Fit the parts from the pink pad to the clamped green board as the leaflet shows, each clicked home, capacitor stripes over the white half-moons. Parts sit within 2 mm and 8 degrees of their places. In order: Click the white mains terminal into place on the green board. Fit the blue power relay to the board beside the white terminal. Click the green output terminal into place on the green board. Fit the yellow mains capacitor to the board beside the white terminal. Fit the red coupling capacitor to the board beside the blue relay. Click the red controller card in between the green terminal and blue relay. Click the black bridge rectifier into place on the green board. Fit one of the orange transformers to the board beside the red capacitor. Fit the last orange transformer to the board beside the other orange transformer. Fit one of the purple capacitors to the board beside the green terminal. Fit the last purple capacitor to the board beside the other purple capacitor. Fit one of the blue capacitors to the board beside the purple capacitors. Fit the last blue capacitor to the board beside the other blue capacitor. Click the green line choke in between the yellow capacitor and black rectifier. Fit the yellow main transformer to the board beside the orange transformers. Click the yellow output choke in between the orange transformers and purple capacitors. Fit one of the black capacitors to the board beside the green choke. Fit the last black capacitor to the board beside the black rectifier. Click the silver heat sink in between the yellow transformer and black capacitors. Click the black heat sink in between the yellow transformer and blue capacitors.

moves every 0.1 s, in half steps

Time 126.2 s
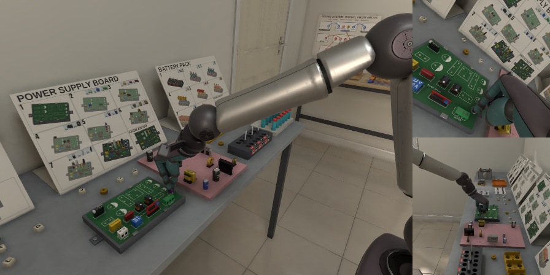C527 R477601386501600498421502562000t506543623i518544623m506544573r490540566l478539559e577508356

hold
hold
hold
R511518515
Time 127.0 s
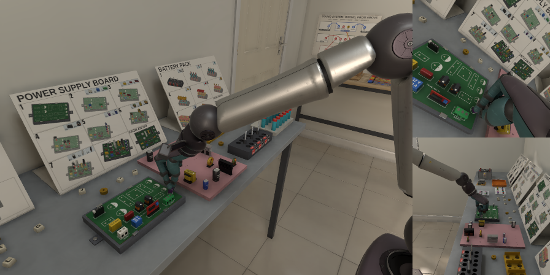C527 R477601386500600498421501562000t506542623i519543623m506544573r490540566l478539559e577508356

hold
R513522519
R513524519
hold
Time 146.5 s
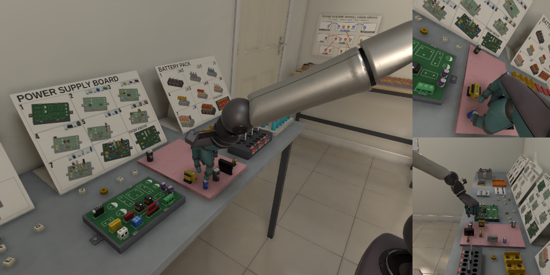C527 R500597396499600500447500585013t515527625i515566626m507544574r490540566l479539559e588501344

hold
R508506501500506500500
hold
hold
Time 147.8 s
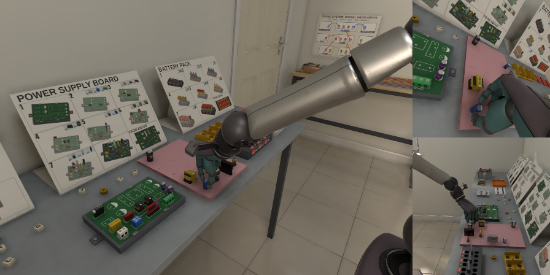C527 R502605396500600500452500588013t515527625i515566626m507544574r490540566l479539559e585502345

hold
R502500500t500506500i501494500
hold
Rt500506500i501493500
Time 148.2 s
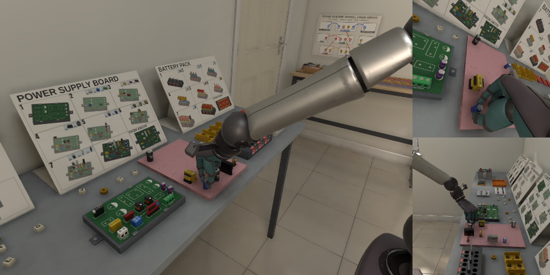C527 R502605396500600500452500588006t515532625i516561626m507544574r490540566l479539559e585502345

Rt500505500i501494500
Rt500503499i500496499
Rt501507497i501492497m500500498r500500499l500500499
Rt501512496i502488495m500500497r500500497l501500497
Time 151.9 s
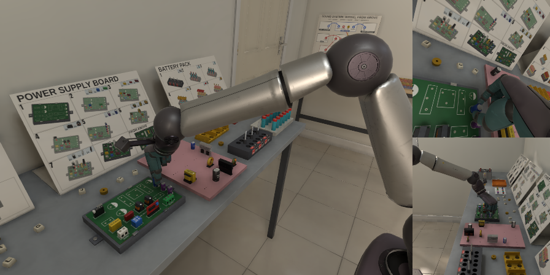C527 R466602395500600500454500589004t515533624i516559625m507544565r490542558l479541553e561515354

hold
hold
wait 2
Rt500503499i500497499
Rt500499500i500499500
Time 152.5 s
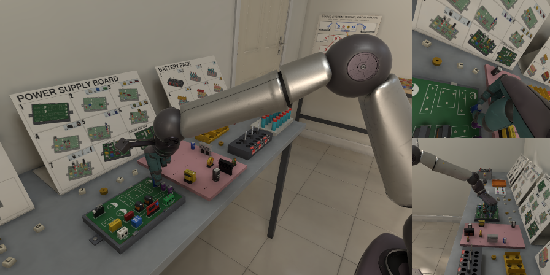C527 R466602395500600500454500589004t515533624i516560625m507544565r490542558l479541553e561515354

Rt500498500i500502500
Rt500497500i500504500
hold
Rm500500501r500500501l500500501
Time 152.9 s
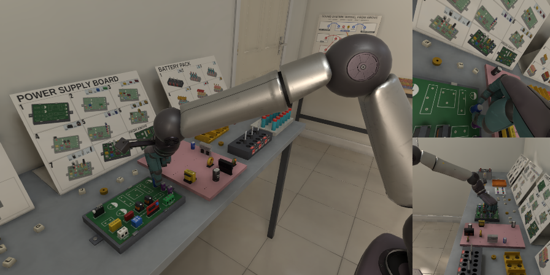C527 R466602395500600500454500589009t515530624i516563625m507544565r490542558l479541553e561515354

Rm500500502r500499503l500499502
Rr500500502
R502490502m500500502r500500502
R502474502m500500502r500500501l501500501
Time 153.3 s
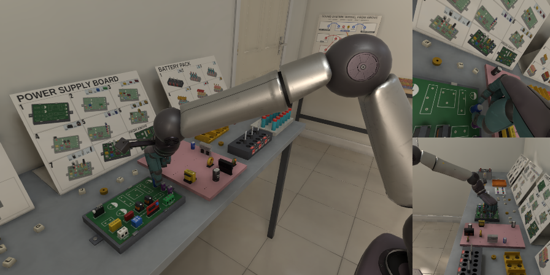C527 R466602395500600500454500589010t515529624i516564625m507544567r490541561l478540555e561515354

R502466502t500504500i500495500m499499507r500499505l501499505
Rr500499505
Rt500504500i500495500
Rt500504500i501495500
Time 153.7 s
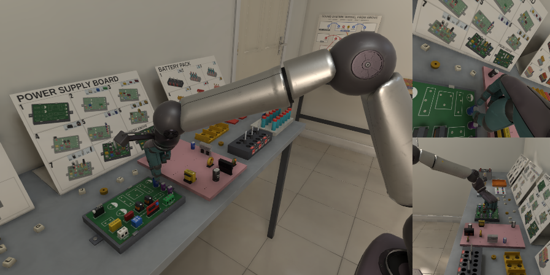C527 R466599395500600500454500589003t515533624i516559626m506543574r490540566l479539560e562514353

Ri501495500
R502496500t500504500i501495500
Rt500504500i500495500
Rt500504500i500496499
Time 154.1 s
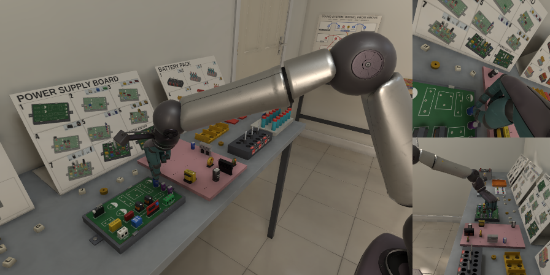C527 R466598395500600500454500589000t515537624i517554626m506543574r490540566l479539560e562514353

Rt500504500i500497499
Rt499504500
Rt500502499i500498499
Rt500504498i501495498m500500498r500500498l500501498
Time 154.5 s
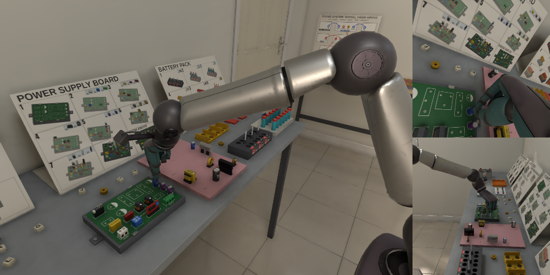C527 R466598395500600500454500589000t515540624i517552625m506543574r490540566l479539560e562514353

Ri501494498m500500497r500500497l500500498
Ri501495499r500500497l500500497
Rm500500497r500500497l500500498
R504502500r500501498l501501498
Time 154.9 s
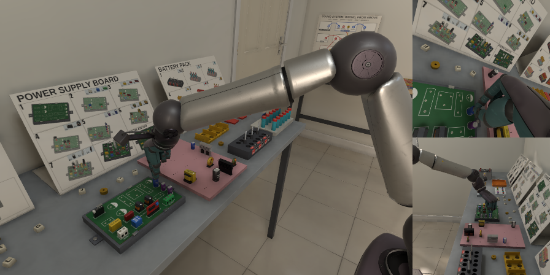C527 R466598395500600500454500589000t515540624i517551626m506543570r490540562l478539556e562514353

R504506500m500501498r500501498
R504512500l500501499
R504512500
R506514500
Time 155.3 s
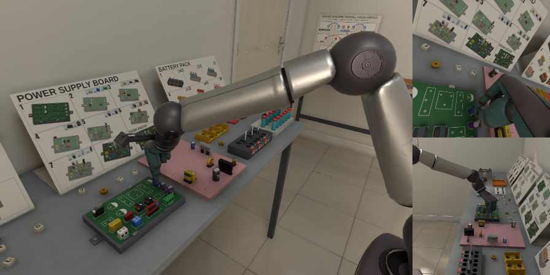C527 R466599395499600500454499589000t515540624i517551625m506544569r490541561l478540555e562514353

R506516500t501506499i501494498
Rt501510497i501490496m500500499r500500499l501500499
Rt501511497i501489496m501500498r500501498
R506516500500500498500t501512496i502488496m501500497r500501498l500501498
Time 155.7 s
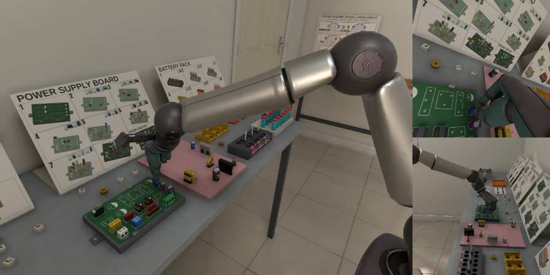C527 R466599395499600501454499589000t514540624i517551625m506544567r490542559l479540554e562514353

Rt502513496i503487495m500500497r500501498
Ri502487495m500500497r500501498l500501498
Rm500501498r500501498
Rm500501498l500500498
R506510500
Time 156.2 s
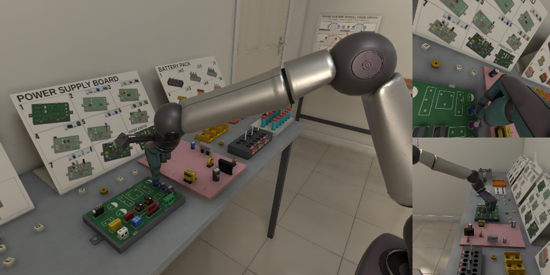C527 R466599395499600501454499589000t515541624i517550625m507545563r490543557l478542551e562514353

R506500500r499500499
R506488504500498498500t502510496i502490496m500500501r499500500l500500501
R511476511500494500500t501500498i500503500m500499505r500498503l501499503
R518470531500484500500t500490500i498512501m500500506r500498507l501498507
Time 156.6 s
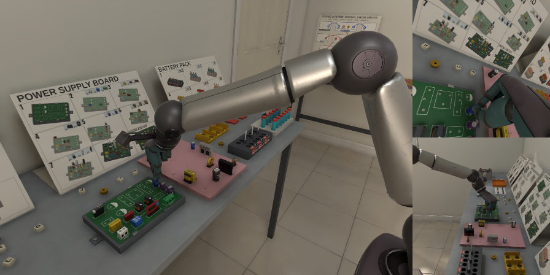C527 R467598396500600501452500588000t515538624i517550625m506544566r490542558l478541553e563514353

R525470555500472500500t500488500i498518501m500499508r500498508l500499504
R533480578500462500500m500499507r500499505l500499502e550496557
R538488592500454500500m500500502r500499503l500500502
R540492598500450500500m500500502r500500502
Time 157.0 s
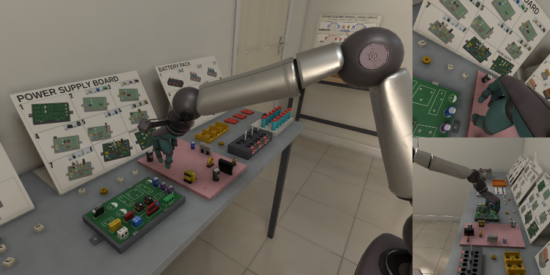C527 R471595407501600500435500576013t515527624i515566626m507544573r490540565l478539558e570513360

R540496600500448502500r500500501
R540496600500448502500l501500501
R542496600500450502500
R542496602500450502500
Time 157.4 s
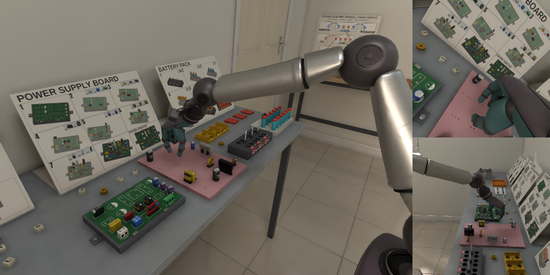C527 R477595423501600500417500555014t515527624i515567626m507544574r490540566l479540559e579517375

R542498602500448502500l500500501
R542500602500448502500
R542500602500448502500
R542504600500448502500
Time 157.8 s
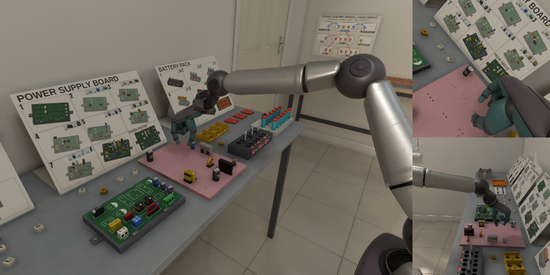C527 R483595439500600500405500530014t515527624i515567626m507544574r490540566l478540560e587527390

R542508598500450500500
R538516588500454500500
R530524570500464500500e493586551
R521524547500476500500
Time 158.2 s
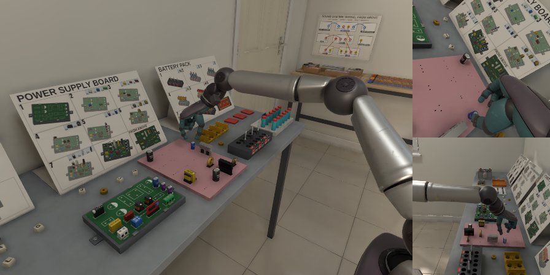C527 R489598452500600500400500507014t515527624i515567626m507544574r490540566l478540560e588542401

R514516525500486500500
hold
hold
hold
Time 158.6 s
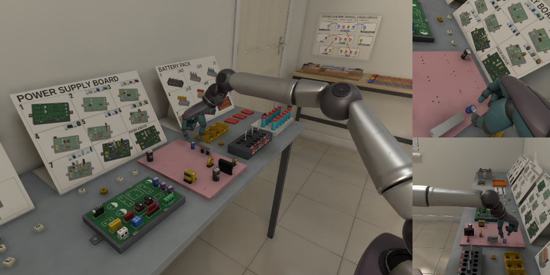C527 R490599455500600500400500502014t515527624i515567626m507544574r490540566l478540560e588546404

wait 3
R500500496
hold
hold
R500498498
hold
hold
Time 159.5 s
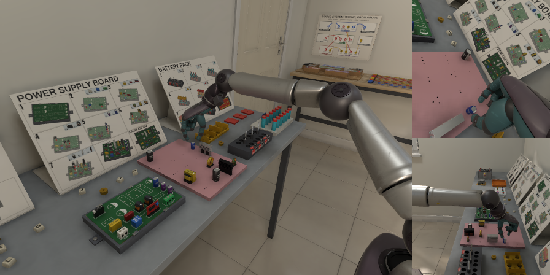C527 R489599454500600500400500502014t515527624i515567626m507544574r490540566l478540560e588546404

hold
R500510498
R500522496
R502530496
R502530498
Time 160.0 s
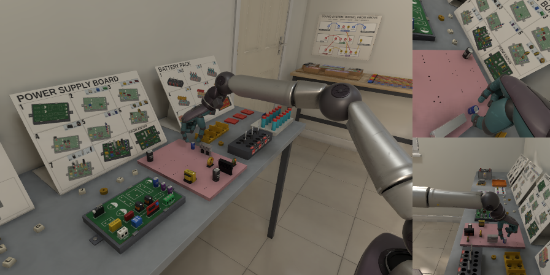C527 R489602454500600500400500502014t515527624i515567626m507544574r490540566l478540560e588547404

R502522500
hold
hold
Rt500505500i500493499
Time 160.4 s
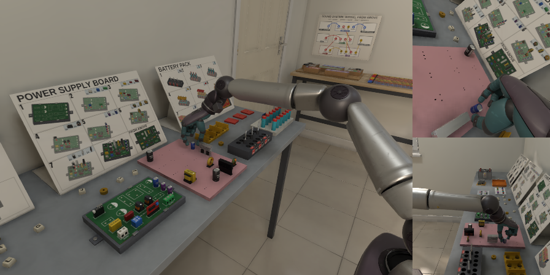C527 R489605454500600500400500502014t515527624i515567626m507544574r490540566l478540560e588548405

R502498498
Ri500494500
Rt500504500i500496500
Rt500504500i500496500
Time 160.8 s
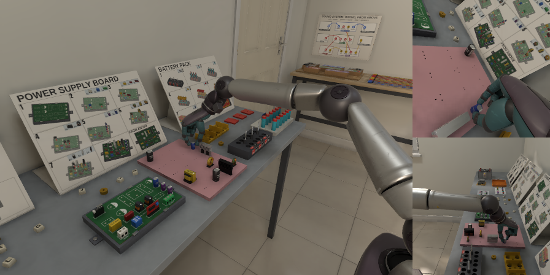C527 R489605454500600500400500502006t515531624i515560626m507544574r490540566l478540560e588548405

Rt500501499i500498499
Rt501506498i501493498m500500499r500500499l500500499
Rt501511497i502489496m500500497r500500497l501500497
R500496498t501512497i502488496
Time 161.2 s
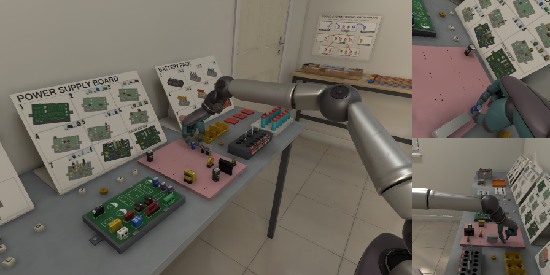C527 R489605454500600500400500502004t515532624i516559625m507544573r490540565l479540558e588548405

R498482494t501513496i502488496m500500497r500500497l501501497
R493466482m500500497r500500497
R475460451i502488496m500500497r500500497l500500498
R457464419500502502500m500500497r500500497l500500498
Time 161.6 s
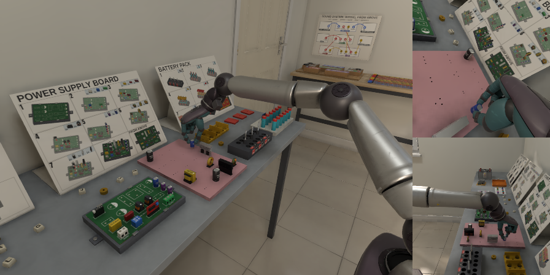C527 R488601452500600500400500502003t515533624i516559625m507544569r490540561l479540555e588545403

R443476391
R436484378500502502500m500500497r500501497l500501498
R434492372e478458465
R432496370t502511497m500500497r500501498l500501498
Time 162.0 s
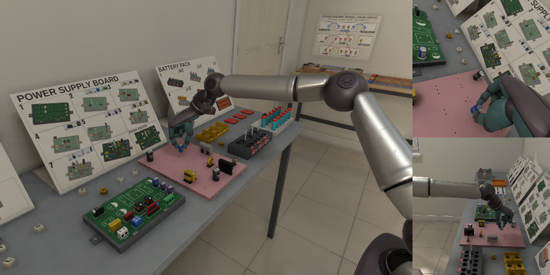C527 R478598434499600500400499503003t515533624i516559625m507544566r490541558l478541553e586537398

R432498370500502502500
R432498370m500501498r500501499
R434500372500502504500
R436502378
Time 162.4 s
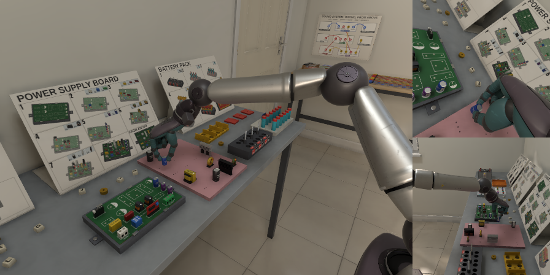C527 R467598414499600500400499504004t515533624i516558625m507545564r490541557l478542551e580531391

R450508399m500500499r499501499
R463512426
R479512457
hold
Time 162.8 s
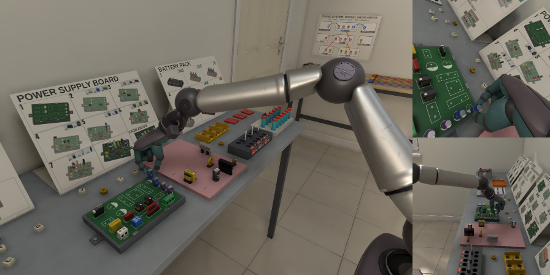C527 R460600400498600500400498505004t515533624i516558625m507545563r490542556l478542551e574529386

R498502492
hold
hold
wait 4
R504498502
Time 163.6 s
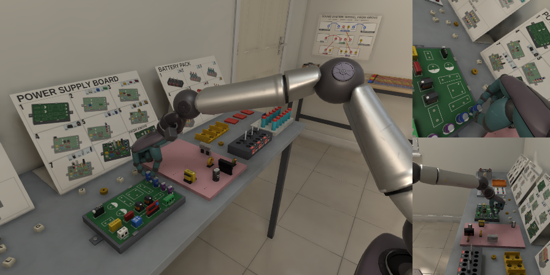C527 R459600399498600500400498504004t515533624i516558625m507545563r489542556l478542551e573529386

hold
hold
R502498500
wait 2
R500502500498500498500
R500504500496500498500
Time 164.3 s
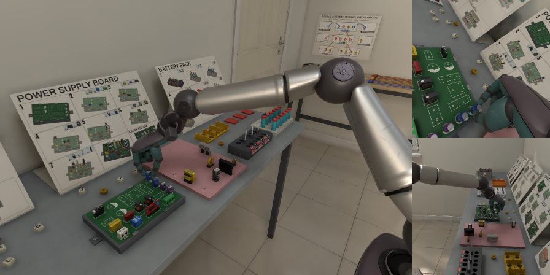C527 R460601400498600500400498505004t515533624i516558625m507545563r489542556l478542551e573529386

hold
hold
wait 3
R500500500
R500500500498502500500
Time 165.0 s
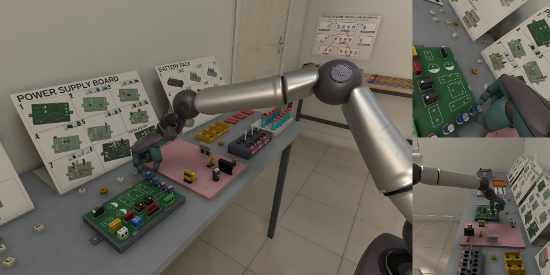C527 R459601400499600498400499505004t515533624i516558625m507545563r489542556l478542551e573530386

R500502500
R500502500
R502504500500500500500
R502504500
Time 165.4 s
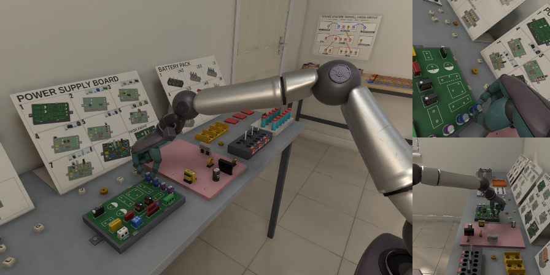C527 R459602400499600497400499505004t515533624i516558625m507545563r489542556l478542551e573530387

hold
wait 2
Rt501509497i501491497r500501500
Rt500503499i500497499
Rt500499500i500501500r500499500
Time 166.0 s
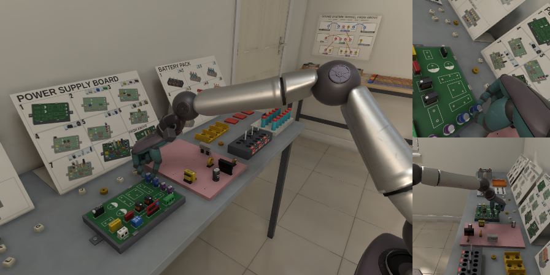C527 R459602400499600498400499505005t515532624i516559625m507545563r490543556l478542551e572530387

Rt500497500i500503500r500499500
Rt500496500i500504500
hold
Rt500499500i499503500m500499503r500499502l500499502
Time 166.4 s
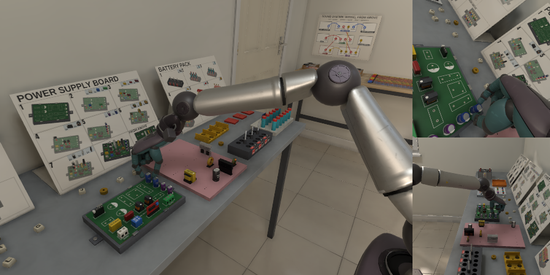C527 R459602400499600498400499505011t515528624i516563625m507545563r490542556l478542551e572530387

Rt500501500m500500504r500499504l501498503
R502496498t500501500m499499508l501497504
R502482498r500500506l501499505
R502468498t500505500i501495500m500499507r500500506l500500505
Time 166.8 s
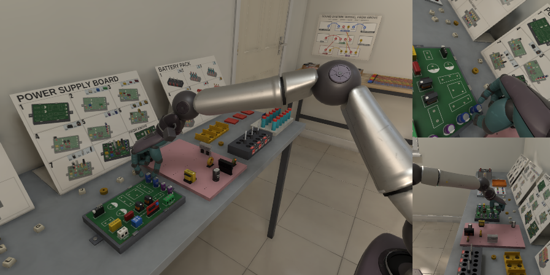C527 R459601400499600498400499505010t515529624i515565625m506543571r490540563l479539557e573530386

R502468500t500504500m500500504
Rt500504500i500495500
Rt500504500i500495500
Ri500495500
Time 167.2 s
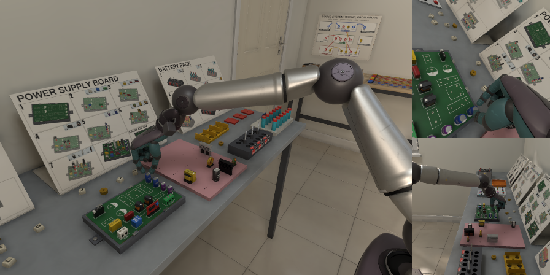C527 R459598400499600498400499505001t515535624i516558626m506543574r490541566l478539559e573529386

Rt500504500i501494500
Rt500504500i501494500
Rt500504500
Rt500504500
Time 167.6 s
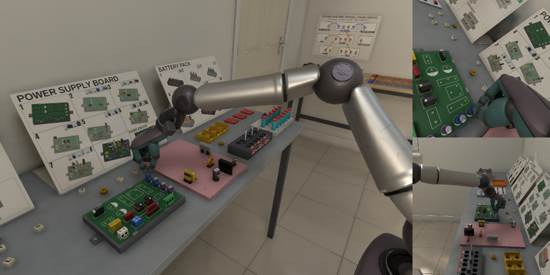C527 R459598400499600498400499505000t515539624i517552626m506543574r490541566l478539559e573529386

Rt500504500
Rt500502499i500496499
Rt500507498i501491497m500500499r500500499l501500499
Rt500504498i501494498m500500497r500500497l501500497
hold
Rm500500497r500500497l500500498
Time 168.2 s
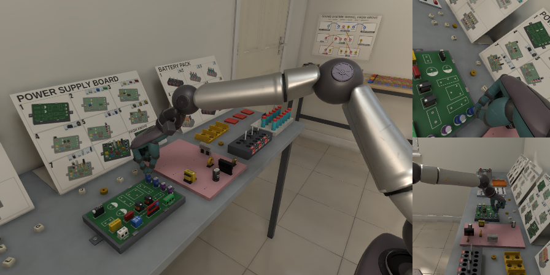C527 R459598400499600498400499505000t515540624i517551625m506544571r490541563l479539557e573529386

Rm500500497r500501498l500501498
R502504500r500501498
R502510500e499510510
R504514500
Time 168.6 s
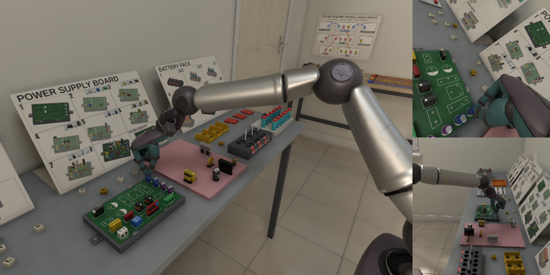C527 R459599400499600498400499505000t515540624i517551625m506544569r490541561l479540555e573529386

R504512500i501496499
R504514500t501508498i502491497
R504516498t501509497i502489496m500500498r500500499l500500499
Rt501511497i501488495r500501498l500500498
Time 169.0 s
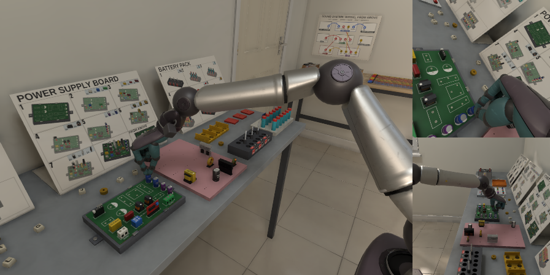C527 R459599400498600498400498505000t515540624i517550625m506544567r490541560l478540554e573530387

Rt501512496i501487495m500500497r500501497
Rt502513495i503486494l500501498
Rm500501498r500501498
Rm500501498r500501498l500501498
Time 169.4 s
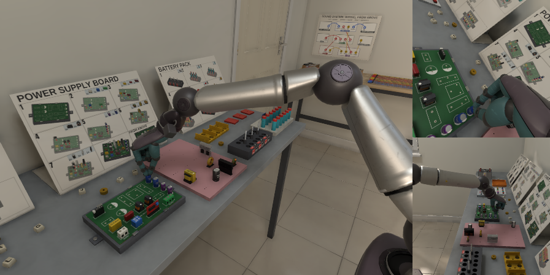C527 R459600400498600498400498506000t517540624i523550625m506544565r490543557l478541552e573530387

Ri497486494
R506512496t500513496m500501498
R504504500
R506494508
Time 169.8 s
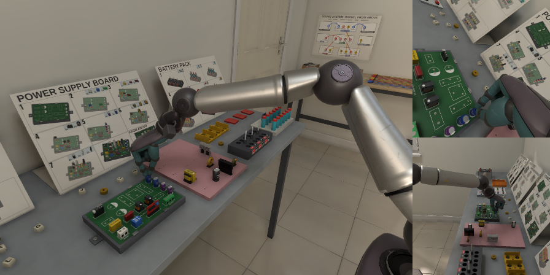C527 R459599399498600498400498505000t511540624i517551625m506545562r490543556l478542551e573530387

R513482509500502498500t505507498i501492497m500499503r500499502l500499501
R527470512500506500500t503498499i499504499m500499506r500496504l501499503
R558468524500514500500t502490500i498511500m500498508r500498508l501498507
R588474535502522500500i498513500m500500506r500499507l500499504
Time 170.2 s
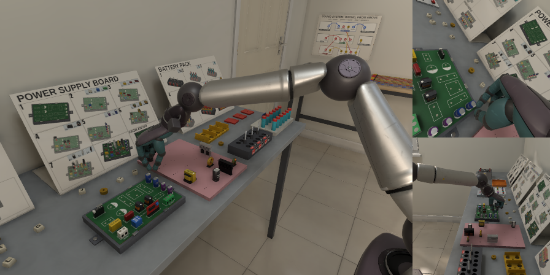C527 R464596401499600498400499509000t514535624i516557625m506543570r490540563l479540556e576527386

R613484545502528498500t501493501m500501504
R625492550502532498500m500500502r500500502l500500502
R632496552500534498500m500500502
R632498552500534498500
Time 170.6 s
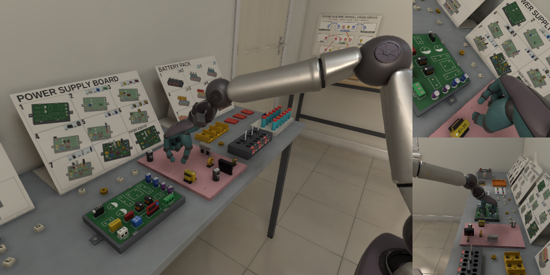C527 R483594409499600499403499526008t515530624i515563625m506544573r490540566l478540558e590517381

R634500552500534498500m500499501l501500501
R634500552502534498500m500499501e575460451
R634502554502536498500
R632506552500536498500
